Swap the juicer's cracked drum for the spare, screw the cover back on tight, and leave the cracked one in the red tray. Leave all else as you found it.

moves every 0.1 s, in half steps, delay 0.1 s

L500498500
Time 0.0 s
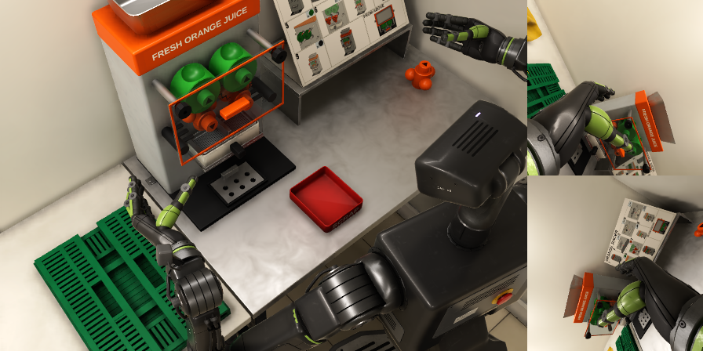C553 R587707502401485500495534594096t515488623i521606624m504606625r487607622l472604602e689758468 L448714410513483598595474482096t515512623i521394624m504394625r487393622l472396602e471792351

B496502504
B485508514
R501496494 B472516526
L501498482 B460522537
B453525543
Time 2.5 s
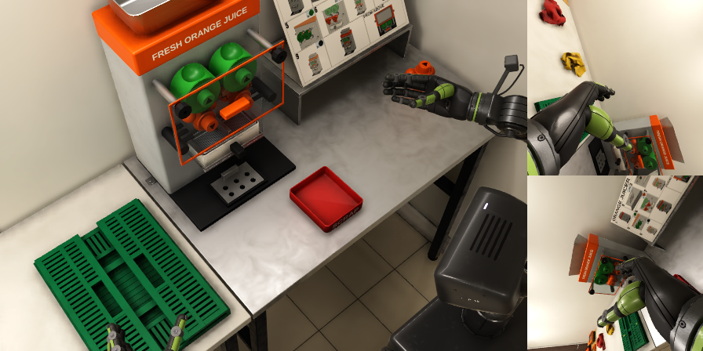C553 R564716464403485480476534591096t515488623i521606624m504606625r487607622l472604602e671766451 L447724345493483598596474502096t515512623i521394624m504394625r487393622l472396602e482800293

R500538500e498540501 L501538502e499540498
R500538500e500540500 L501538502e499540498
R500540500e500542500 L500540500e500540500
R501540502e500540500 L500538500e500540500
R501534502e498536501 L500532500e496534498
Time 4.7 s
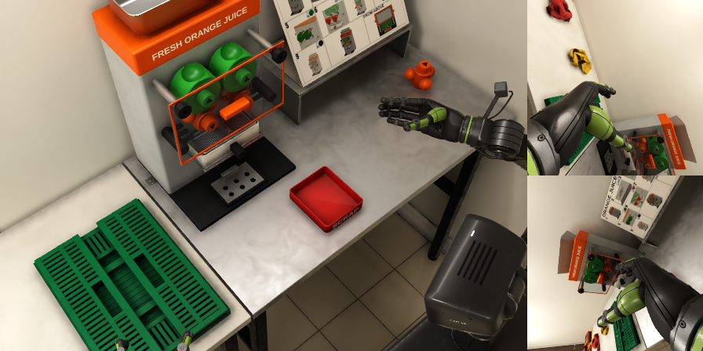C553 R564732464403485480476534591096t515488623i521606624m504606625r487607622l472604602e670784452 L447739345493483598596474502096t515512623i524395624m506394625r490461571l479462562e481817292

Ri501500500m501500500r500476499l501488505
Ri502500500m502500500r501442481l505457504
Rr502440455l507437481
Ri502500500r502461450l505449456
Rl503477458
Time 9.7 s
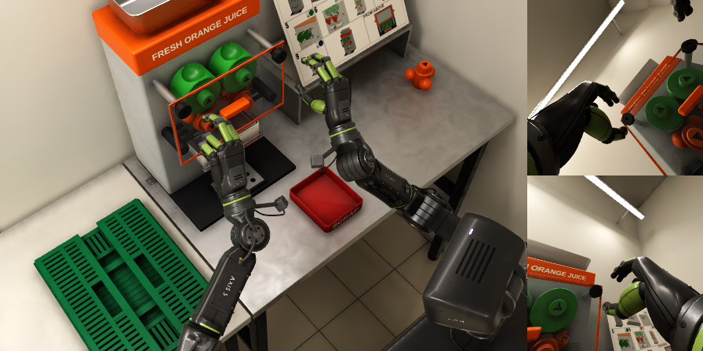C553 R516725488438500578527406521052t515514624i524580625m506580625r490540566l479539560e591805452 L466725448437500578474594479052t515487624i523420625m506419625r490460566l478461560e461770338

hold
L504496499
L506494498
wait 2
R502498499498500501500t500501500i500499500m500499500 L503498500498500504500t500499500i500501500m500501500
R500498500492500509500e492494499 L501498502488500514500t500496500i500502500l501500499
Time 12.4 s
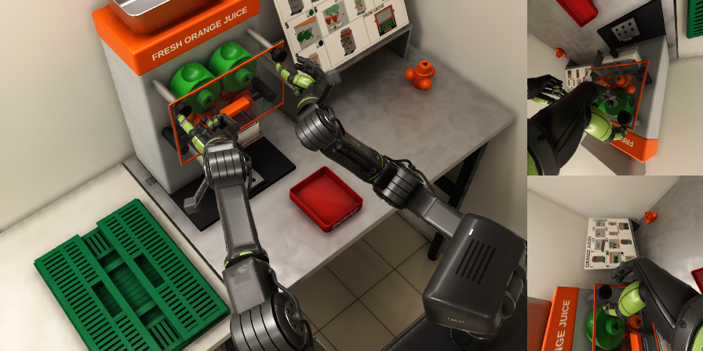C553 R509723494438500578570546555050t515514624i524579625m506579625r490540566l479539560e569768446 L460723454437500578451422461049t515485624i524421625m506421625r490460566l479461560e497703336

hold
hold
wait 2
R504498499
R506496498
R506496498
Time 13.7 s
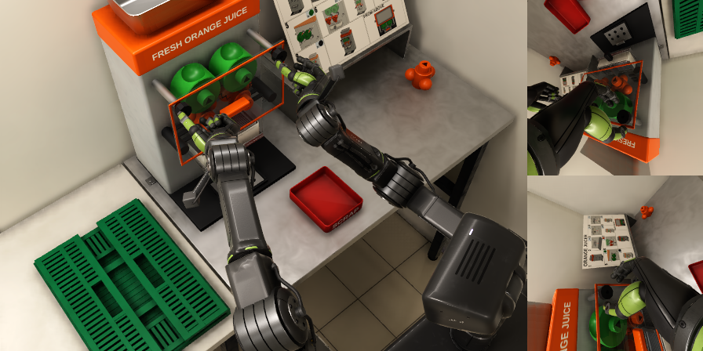C553 R509722494437500578568550554049t515515624i524579625m506579625r490540566l479539560e569767446 L459723455437500578455418464049t515485624i524421625m506421625r490460566l479461560e498703338

R486500521t501514498i499492499m500493499r500500497l500500498e508480507 L487496520t501488498i500506499m500506499r500500498l500500498e481518524
R489498518t500495501i500502501m500501501r500500501l500500501e505482504 L489496518t500505501i500499501m500499501r500500501l500500501e485518524
R492496513i500503500e504486502 L492498513e487516520
R498498507t500490501 L498498507t499508501
R501498502t500495500 Li500499500m500499500
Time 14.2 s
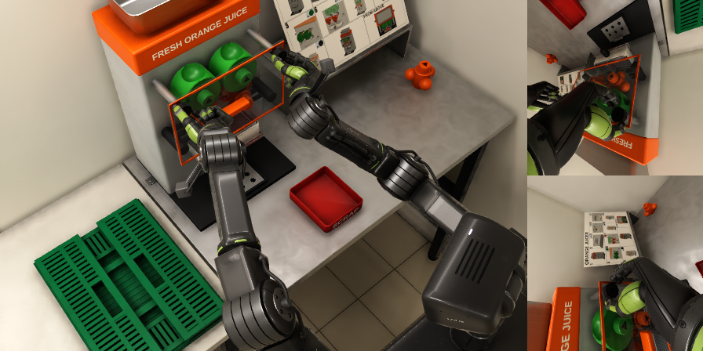C553 R505723499438500578568550554040t515521624i523575626m506575625r490540565l478539559e571762447 L455723460437500578455418464041t516480624i524424626m506424625r490460565l479461559e493708343

Rt500498500
hold
Rt500501500
hold
R502498499
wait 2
Rt500506500i500495500m500494500 Lt500494500i500507500m500506500
Rt500512500i500489500m500488500 Lt500488500i500513500m500512500
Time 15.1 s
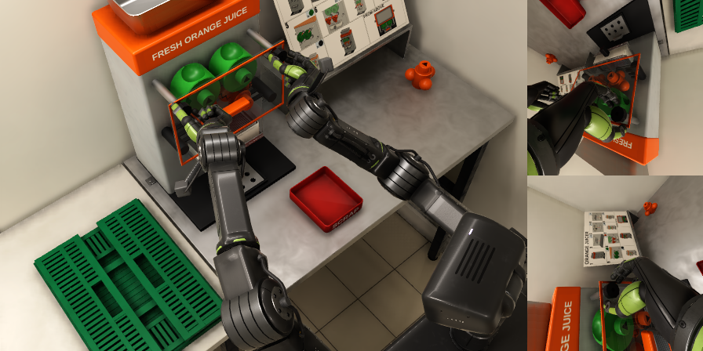C553 R504723500437500578568550554045t515517624i524577625m506576625r490540566l478539560e571762447 L455722461437500578455418464045t515483624i524424626m506423625r490460566l478461560e493708343

Rt500512500i500488500 Lt500488500m500512500
Rt500502500i500499500m500499500 Lt500496499i500502499m500501499
Rt501508498i500499499m500497498r500500498l501500499 L502496499t501492498i499504498m500501498r500500498l500500498
Rt501516495i499495498m499493496r500500497l501500497 Lt502484495i499507497m500504497r500500497l501500497
R502498499502500499500t502520494i499492498m499491496 L503498498502500499500t502482494i499510497m500508497
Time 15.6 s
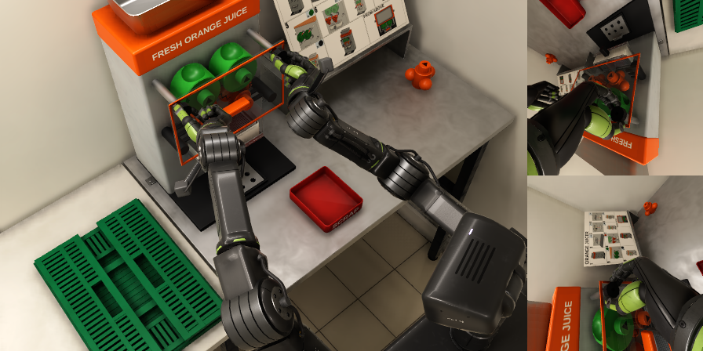C553 R504723500437500578568550554028t515525624i524569625m506568625r490540565l479539559e571762447 L455722461437500578455418464028t515474624i524431625m506431624r490460565l478461559e493708343

R504498499512500486500i499492498r500500497l501500497 L503498498512500486500t502481494i499512497m500509497r500500497l501499497e477516492
R504498499526500468500t502519495i499490498m500489497r500500497l501500498 L504498499526500468500t502482495i498512497r500500497e453532480
R504496499542500449500m500490497l501500498 L503498498542500449500m500508498l500500498
R504494499554500435500t500519494r500500497l500500498 L504496499555500437500r500500497l500500498
R504494499559500429500l500500498e549508539 L504496499560500430500
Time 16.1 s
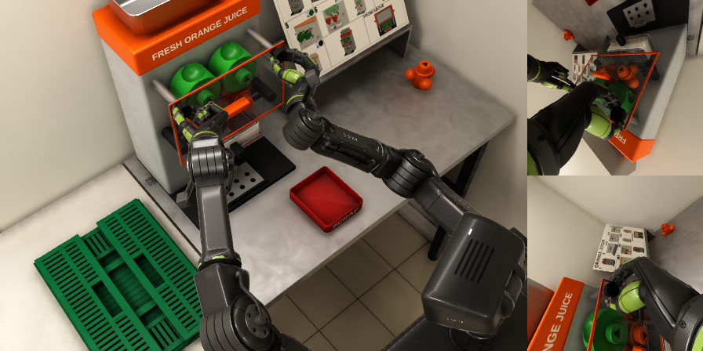C553 R504723500437501578577514562026t516527624i524568625m506567625r490540561l479539555e573764450 L455723461437500578435445448026t514473624i524433625m506432624r490460561l479460555e485713339

R504494499559500429500 L506496498559502429500r500499497l500499498
R504494499560500430500r500501498l500501498 L506496498559502429500
R504494499559500429500e567492537 L504496499560500430500
R504492499559498429500 L504496499560500430500t503480494r499499499l500499498
R504492499559498429500t503521494i499492498r499501499l500501499e577476530 L504496499560500430500e457602519
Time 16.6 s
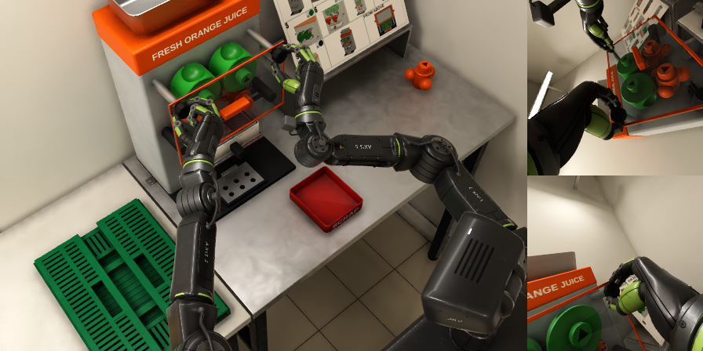C553 R504723499438501578557432546026t514526624i523567625m506566625r491541558l479540552e590765460 L455723461438500578426530440026t514474624i524433625m506433624r490459558l479459552e470730332

R504492499559500429500e575470524 L504494499561500427500
R504492499557500430500e575462517 L504494499562500429500r500499499
R502492499557500430500m500493497r500501499l500501499e573458511 L504494499560498430500
R502492499559500429500e568454504 L504494499560498430500
R502492499559498429500e563450498 L504494499562500429500
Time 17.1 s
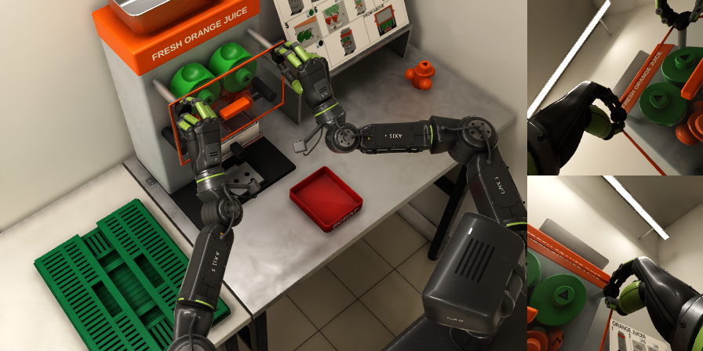C553 R504723499438500579494400496026t515525624i523566625m505565624r490542557l478542551e611756466 L455723461437501578472593476026t515474624i524433625m506433624r490458556l478458551e463754340

R502492499559498429500e556446491 L503494498562500429500
R500490497559500429500e544442485 L503492498560500430500
R500490497559500429500e532436479 L503492498560498430500
R500490497559500429500e521430472 L503492498561498427500
R498490497559500429500t499523493m500495498r500501499 L503492498561498427500
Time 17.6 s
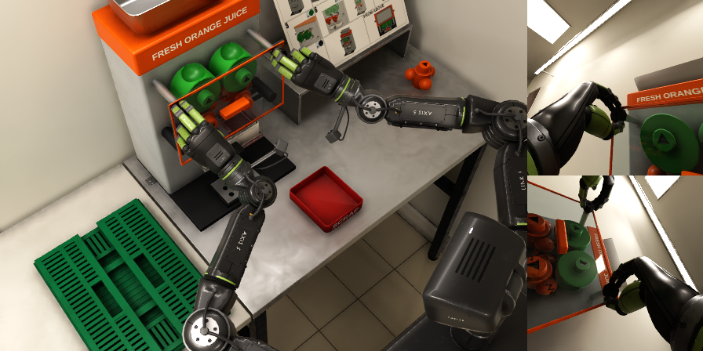C553 R504723500438500578440436452026t517525624i523566625m506565624r490542556l478542551e625740463 L455723460438500578533591525026t514474624i524434625m506434624r490458556l478458551e468767359

R498490497559500429500t497522494 L502492496560500430500t505479494i499509498r500499499
R496490495559500429500 L502492496560500430500e552496566
R496490495559500429500e482462476 L502492496559498429500e553480558
R496492495559502429500e460450460 L502492496559498429500e555480554
R495492496559502429500t496519494i499489497m501493498e445442446 L502492496562500429500e553482548
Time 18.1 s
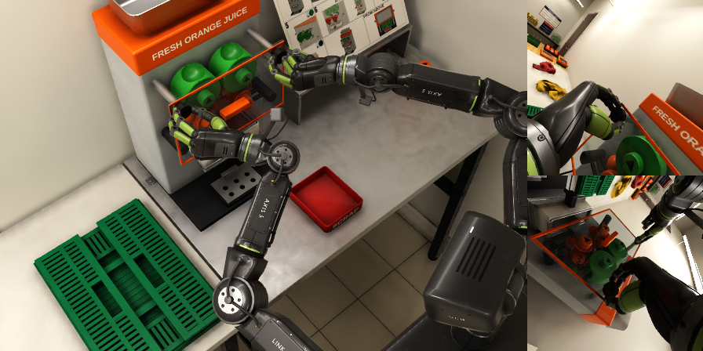C553 R505723500437500578425527439025t517528624i524569625m506567624r490543556l478542551e625723454 L455723461437501578577516562025t513474624i524434625m506433625r490457556l478458551e482769377

R494492495557500430500e441456451 L501492494559500431500t508480494i498509497e549480539
R494492495547502443500t497517494i498488497m500490497e446470465 L499492496547500443500e538478527
R494492495533502460500e458482474 L501492494535500459500e520480513
R496492495517500480500 L501494494520500480500e505486504
R496492495506500495500 L501494494506500495500
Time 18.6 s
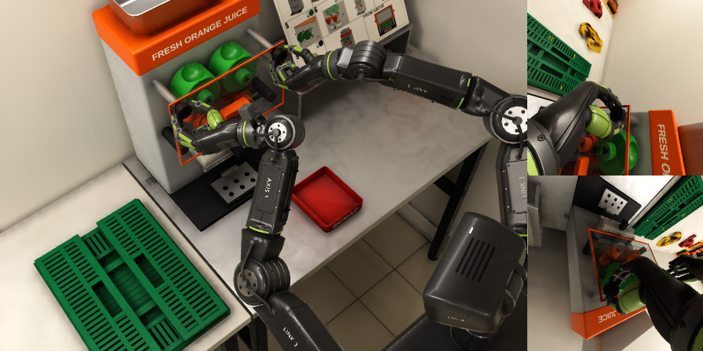C553 R505723500437501578455581463025t516528624i524569625m506568625r490543556l478542551e613712442 L455723461437501578568451555026t513473624i524433625m506432625r490457556l478458551e493764386

L501492494
hold
Rt498513497i499491498m500492498 Lt505486496i499508498m500507498
Rt499504499i500497499m500497499 Lt502495499i500503499m500502499
Rt500499500i500501500m500501500 L501492494500500503500t500501500i500499500m500499500
R495494496499500506500t500497500i500503500m500503500 L499494496498500504500t500503500i500497500m500497500
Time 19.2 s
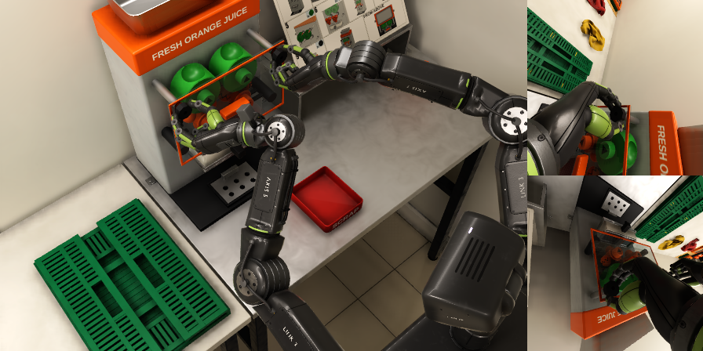C553 R505723500437501578456582464027t515528624i524571625m506569625r490543556l478542551e613711442 L455723461437500578568450554027t514473624i524432625m506431625r490457556l478458551e493763386

R495496496494500509500t500494500i499504500m500504500 L499496496495500506500t500505500i500495500m500496500
R498498497481500522500t500490501i499506500m500507500r500498504l500498504 L500500497484500519500t501510500i500492500m501493500r500502504l500501504
R498500497469500538500i499506500r500499503l500499503 L502502499467500537500t501508501r500501503l500501503
R499502498451500559500i500503500r500498507l501498506 L500504500449500558500t501505501m500497500r500502507l501502506
R500502497437498577500i500499500m500501500r500499504 L500502500436500575500r500501504l500500503e449514458
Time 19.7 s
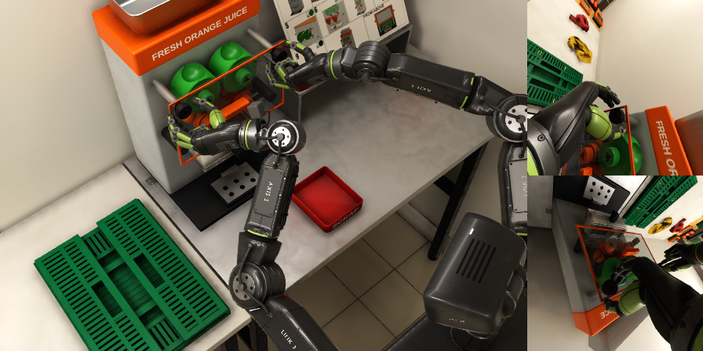C553 R504722500438500578439563452044t515519625i524579625m506577625r490541559l478541554e615714445 L455722460437500578576476561045t514483624i524424625m507422625r490458559l478459554e490765384

R502500499431498584500t500499500l500500503 L500502500432500583500l500500503
R500498497432498586500r500500502l500500502 L500498497432500586500r500500502l500500502
R501498494432498586500r500500502l500500502 L500500497432500583500r500500502e441498427
R501500494432500586500t500499500r500500502l501499502 L499500496432500583500r500500502
R500500497432500586500r500500502e486590545 L499500496431500584500r500500502l500500501e448472417
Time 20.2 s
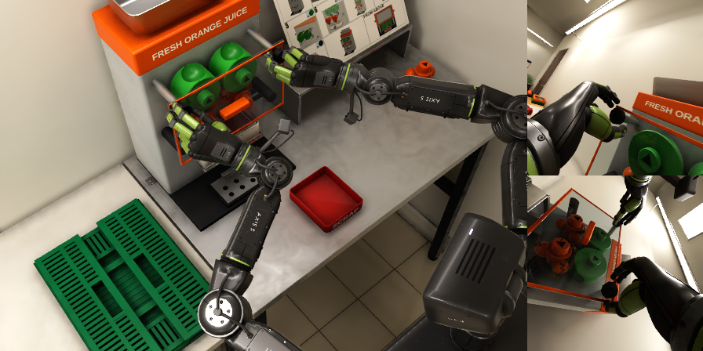C553 R504723500437501578427466441045t515517625i524577625m506577625r490540564l478540558e626730457 L455722461437500578555570545045t515483625i524423625m506423625r490459564l478460558e475767369

R500498497432500586500r500500502 L500496497431500584500r500500502
R500500497432500586500e453580527 L499496496432502583500e465454414
R499502496432498586500 L500498497431502584500
R499498496433500587500e423564507 L500496497431500584500l501501501e487442425
R500500497432500586500 L502496496431502581500
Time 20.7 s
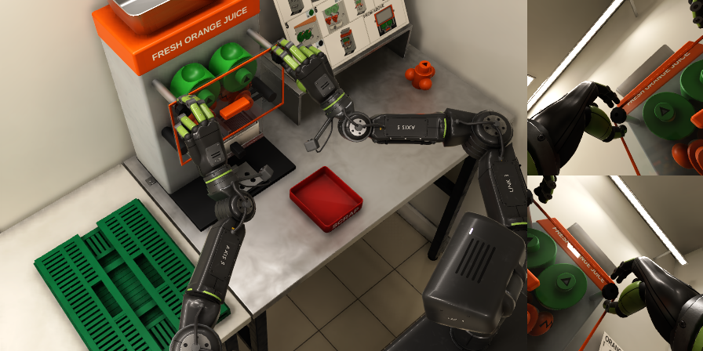C553 R504723500437501578485402489046t515517625i524577625m506577625r490540566l479539559e617752466 L455723461437500577480597484045t515483625i524423625m506423625r490460566l478460559e464757346

R499500496432500586500e408550487 L502492496431502581500e508424444
R499502496432500586500 L503492498431502584500e523410460
R499500496432500586500 L504492499431502584500
R500500497429500585500e406520461 L507494500429502583500
R500500497429500585500 L504496499429500583500
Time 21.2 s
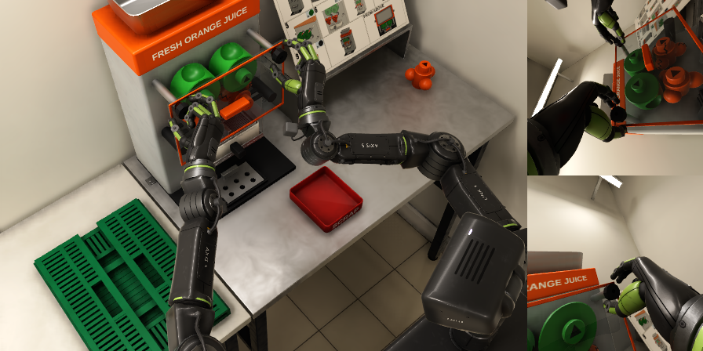C553 R504723500437500578558434547046t515517625i524577625m506577625r490540566l479539559e594764462 L455723461437499578425528440045t515483625i524423625m506423625r490460566l479461560e467735333

R500500497431500584500 L504496499432500583500
R502502499431500584500e427494449 L504498499429500583500e562440536
R502500499434502582500 L504496499433498580500
R502498496444502569500 L504496499443498567500e546472545
R503498498458500551500e479476478 L506496501455500551500e523492538
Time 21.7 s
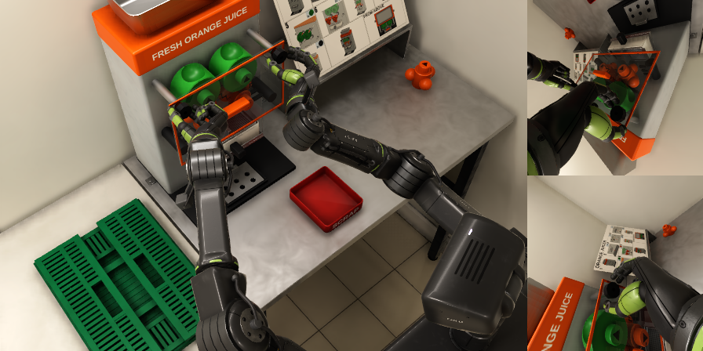C553 R504723500437500578575529560046t515517625i524577625m506577625r490540566l479539559e574764450 L455722460438499578442434453045t515483625i524423625m506423625r490460566l479461560e484714338

R502498499476500528500 L503500500475500526500
hold
hold
L503498498500500500500
hold
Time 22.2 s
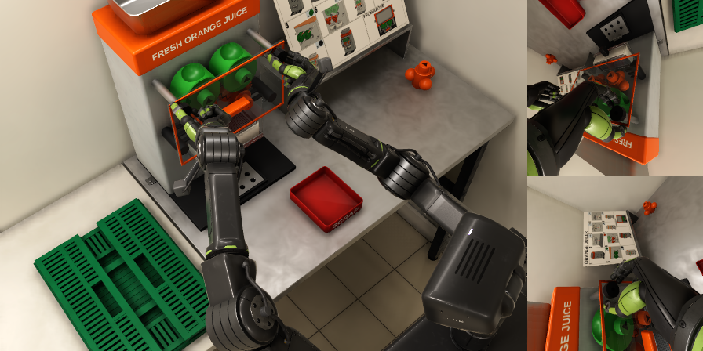C553 R504723500438501578568550554046t515517625i524577625m506577625r490540566l479539559e571761447 L455722461438500578455418464045t515483625i524423625m506423625r490460566l479461560e487713343

hold
R504496499
R506496501 L504498499
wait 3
Rt500512500i500488500m500488500 Lt500488500i500512500m500512500
hold
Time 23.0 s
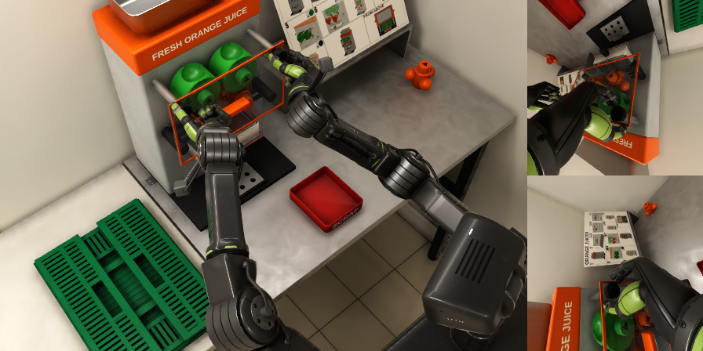C553 R504723500438500578568550554046t515517625i524577625m506577625r490540566l479539559e571761447 L455722461438500578455418464045t515483625i524423625m506423625r490460566l479461560e487713343

Rt500508500i500491500m500492500 Lt500489500i499511500m500511500
Rt500505499i500499499m500499499r500500499 Lt501497499i499501499m500500499
Rt501512497i499497499m500497498r500500497l500500498 Lt501491497i499503498m500502498r500500497l500500498
Rt501519495i499494498m500493497 Lt502484495i499507498m500506497l501500497
R504498499507500492500t501518495i499493498m500493497r500500497l501500497 L504498499507500492500i499508498m500508497r500500497
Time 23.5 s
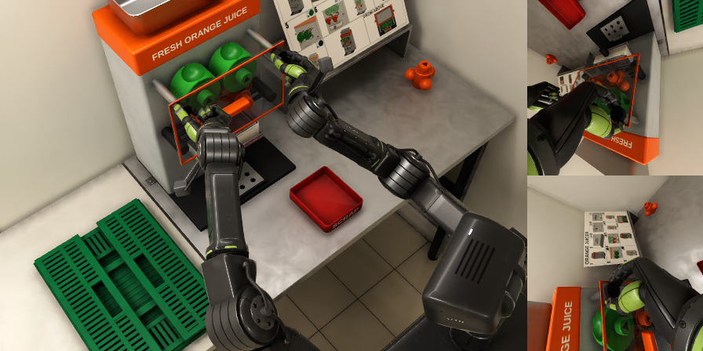C553 R504723500438500578568550554027t516526625i524567625m506568625r490540564l479539558e571761447 L455722461438500578455418464027t515473624i524431625m506431625r490460565l479461559e487713343

R504498499519500478500t501519495i499491498m500490497r500500497 L504498499519498478500t501484496i498511498m500510497r500500497l501499497
R504498499533500460500l501501497 L504500499535500459500r500500497
R504498499549500441500i499491498r500500497e536510531 L504498499549500441500r500500497l500500498
R504498499556500431500r500500497l500500498 L504498499556500431500t502483495r500500497l500500498
R506496501559500429500l500500498 L504498499559500429500
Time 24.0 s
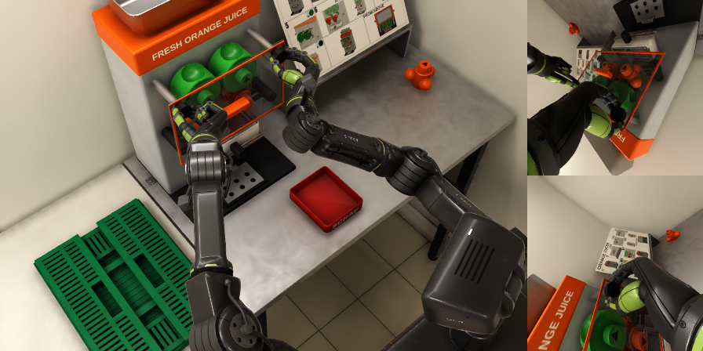C553 R504723500438500578578505562026t516526625i524567625m506567625r491540560l479540554e575763451 L455722461437500578431453445026t514473624i524433625m506432625r490460560l479460555e481717338

R506496501559500429500r500501497l500500498 L504496499562500429500t503482495r500499497l500499498
R506496501559500429500e566494538 L504496499562500429500
R506496501561500427500 L504496499562500429500
R506496501559500429500t500519494r499501499l500501499e576478531 L504496499560500430500m500508498r499499499l500499499
R506496501559500429500 L504496499560500430500e471568522
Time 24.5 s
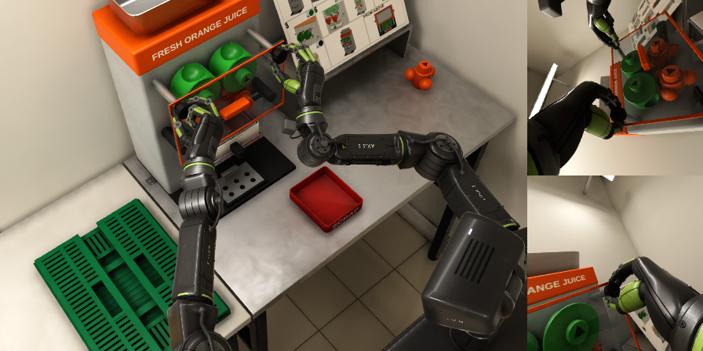C553 R504723500438500578552426542026t516526625i524566625m506567625r491541557l479540552e592763461 L455723461437500578428539442026t514473624i524433625m506432625r490459557l479459552e470730332

R506494501559500429500 L504496499560500430500
R506494501559500429500r500502499l500501499 L504496499561500427500t503482495r500499499l500499499e485560544
R506494501559500429500 L504496499559500429500
R506494501558500427500e568452501 L504496499560498430500e503550560
R504492502558500427500 L504496499560498430500
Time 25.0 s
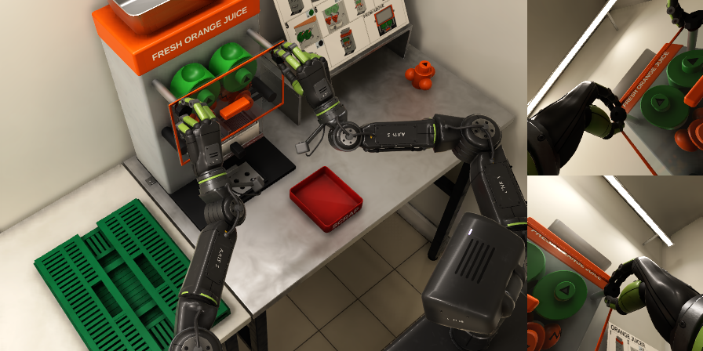C553 R504724500438500578488401490026t516526624i524566625m506567625r490543556l478542551e612755466 L455723460438501578479596482026t514473624i524433625m506433625r490458556l478458551e464748341

R503492500559498429500e550442487 L504496499560498430500e517542572
R503492500559498429500e541438482 L504496499559498429500
R503492500558500427500e529434476 L504494499559498429500
R502492499558500427500e517430470 L504494499561500427500
R502492499559500426500 L503494498562500429500
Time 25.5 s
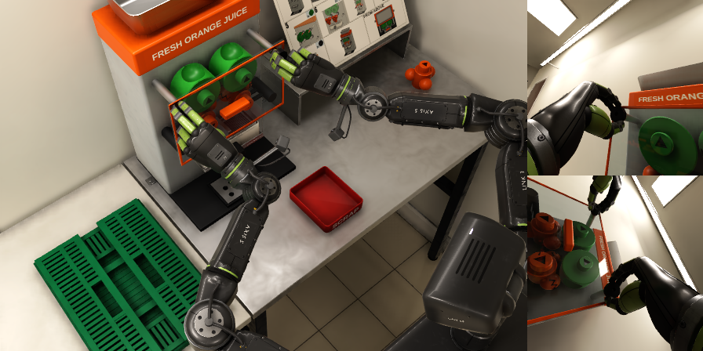C553 R504724500437500578436442449026t516526624i524566625m506567625r490543556l478542551e626739462 L455723460438501578539587530026t514473624i524433625m506433625r490458556l478458551e469758359

R500492497561500427500 L503494498559498429500
R500492497559502429500 L503494498559498429500e549506563
R500492497558502427500 L503496498559500429500
R498492497558502427500 L503494498559500429500
R498494497559502429500 L503496498559500429500e545492541
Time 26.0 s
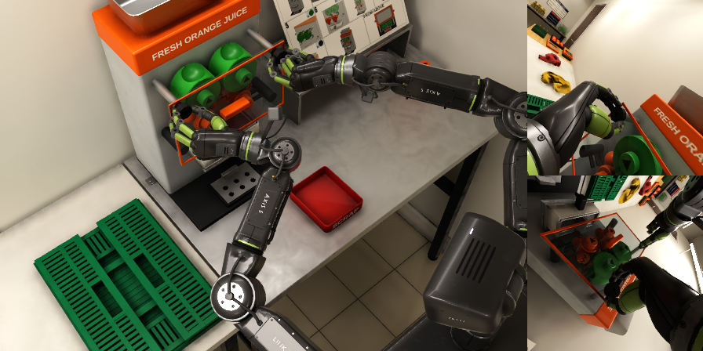C553 R505724500437500578427536441026t516526624i524567625m506567625r490543556l478542551e623721452 L455723461438500578578507562026t513473624i524433625m506432625r490458556l478458551e482763376

R498494497552500436500 L503496498553500438500
R498494497540500450500 L503496498541500452500
R498494497524502469500 L503496498524500469500
R498494497512502489500 L503496498510500487500
hold
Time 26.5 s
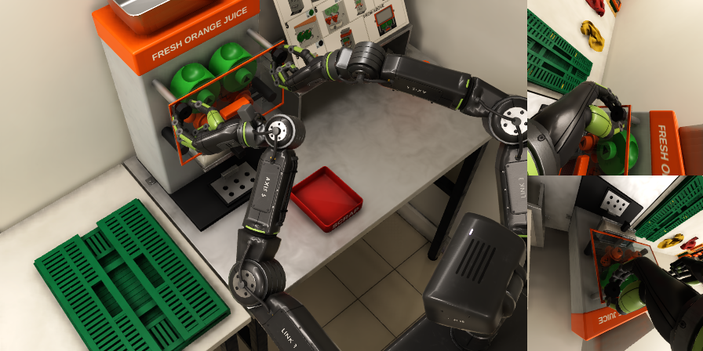C553 R505724500438501578456582464026t516526624i524567625m506567625r490543556l478542551e613712443 L455723461437501578567450555026t514473624i524433626m506432625r490458556l478458551e491761384

hold
Rt499514497i499494499m500493498 Lt503487496i499507498m500506497
Rt500505499i500498499m500498499 L502496496498502504500t501495499i500502499m500502499
R498496497498500504500t500499500i500501500m500501500 L502496496496502505500t500501500i500499500m500499500
R498496497494500509500t500497500i500503500m500503500 L502494496494500509500t499503500i500497500m500497500
R498496497482500523500t500495500i500505500m500505500 L500494497482500523500t499505500i499495500m500495500
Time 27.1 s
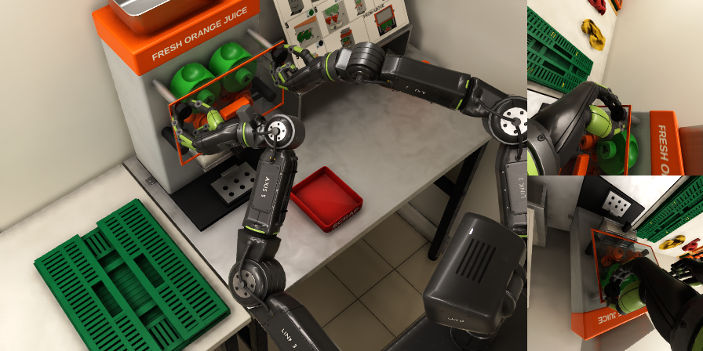C553 R505724500438500578456582464027t516526624i524567625m506568625r490543556l478542551e613712442 L455723461438501578567450554027t515474624i524432625m506432625r490458556l478458551e491761384

R499496496467498540500t500491500i500510500m500509500r500498504l500499504 L502496499468500541500t500510500i499491500m500491500r500500503l501502502e478500484
R499498496451498561500i500508500m500507500l500499503 L502498499451500561500t500507500i500493500r500501504l500501503
R500498497437498577500t499496500i500504500m500503500r500498507l501498506 L500496497437500577500i500497500m500496500r500502507l500501504
R500496497431498584500r500500504l500500503 L500498497432500583500r500500504l500501503e448504447
R500496497432500586500r500500504l500500503 L500498497431500584500m500501500r500500504l501503504
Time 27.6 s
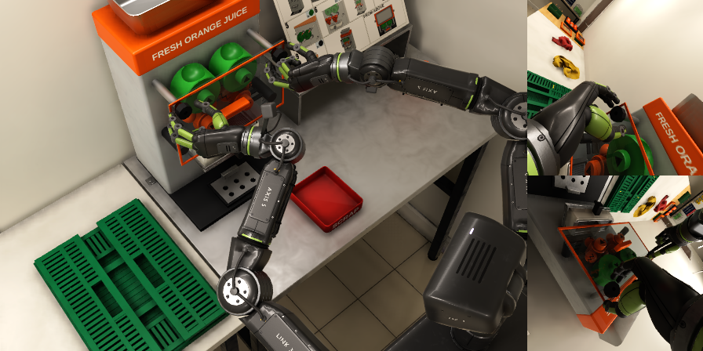C553 R505723500437500578428538442046t516517624i524578625m507578625r490541560l478540554e621719450 L455723461437500578578505562046t514483624i524423626m506422626r490459560l478459554e483763378

R501496494432500586500l500500502 L498498497431500584500r500500502l501502503e447488432
R501496494432498586500r500500502 L499498496431500584500r500500502l501500504
R500498497432498586500r500500502e486588545 L499498496432500583500r500500502l500500502e456472421
R502500499432500586500l500500501 L499500498432500583500
R501496494432500586500r500499501e451576524 L500496497432502583500r500501501l500500501e472456419
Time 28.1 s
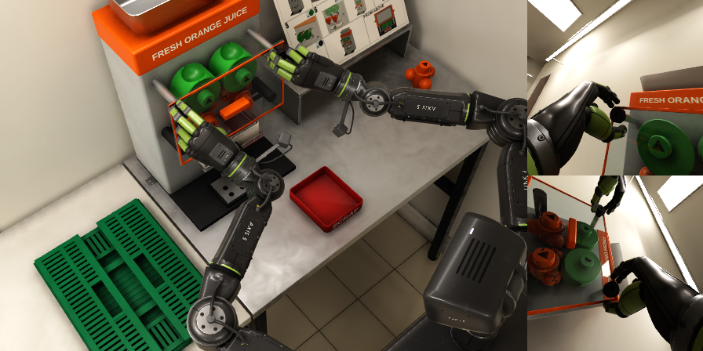C553 R505723500437501578438439451045t515517624i524577625m506577625r490541565l478540558e625739462 L455723461437500578536589529045t514483624i524423626m506423625r490459565l479461559e469758359

R499500496432500586500 L502498496431502584500
R498498494433500587500l501499501e423562507 L501494494431502584500e491444427
R499500496432500586500 L500494497429502583500
R499498496432500586500e409548488 L502494499431500584500e512432449
R500500497432500586500 L504494499432502583500
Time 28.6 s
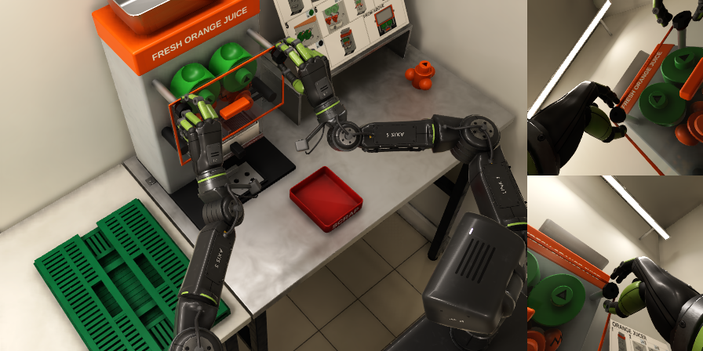C553 R505723500437500578509401508045t515517624i524577625m506577625r490540566l479539560e609757466 L455723461437500578459584466045t514483624i524423626m506423625r490460566l479461560e465745338

R500498497432500586500e406532471 L503492498431502581500
R500500497431500584500 L503494498429500583500
R499496496431502584500e409510455 L507494500431500584500e544432509
R500500497429502585500 L507498500429500583500
R500498497432500586500e430490453 L504498499429500583500
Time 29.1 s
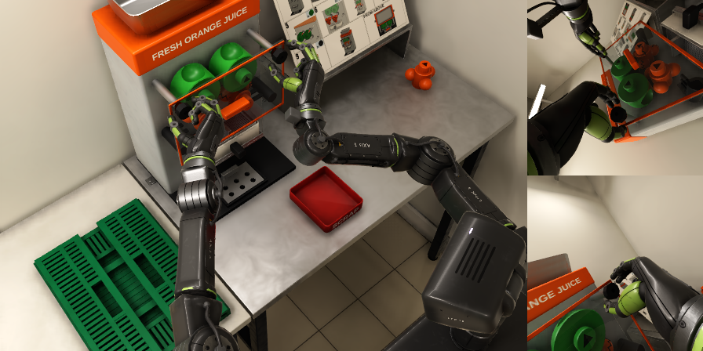C553 R505723500437500578571460558045t515517624i524577625m506577625r490540566l479539560e585764458 L455722461437499578422497437045t514483624i524423626m506423625r490460566l479461560e473725333

R500498497434500582500 L504496499431500581500
R503496498444500569500 L504498499443500567500
R503498498457500552500 L506496501457498549500
R503498498476500528500 L504498499475498526500
L504498499492500509500
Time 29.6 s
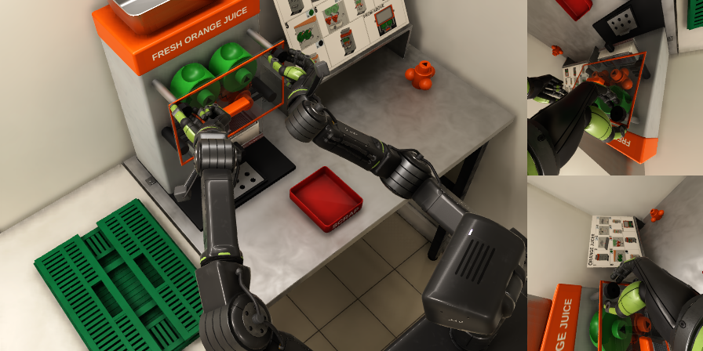C553 R504723500437500578569546556045t515517624i524577625m506577625r490540566l479539560e571762448 L455722461438499578452421461045t514483624i524423626m506423625r490460566l479461560e486714342

hold
R502496499
hold
hold
hold
L504498499
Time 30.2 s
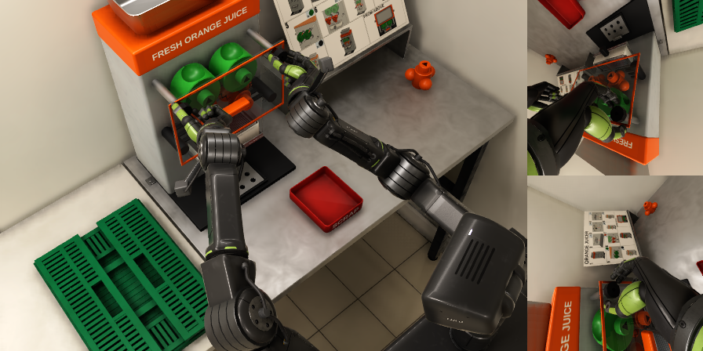C553 R504723500437500578568550554045t515517624i524577625m506577625r490540566l479539560e571761447 L455722461438500578455418464045t514483624i524423626m506423625r490460566l479461560e487713343

hold
L504498499
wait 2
Rt500512500i500488500m500488500 Lt501488500i500512500m500512500
hold
Rt500508500i500491500m500492500 Lt500489500i500508500m500511500
Rt501504499i499499499m500499499l500500499 Lt500497499i500501499m500501499l500500499
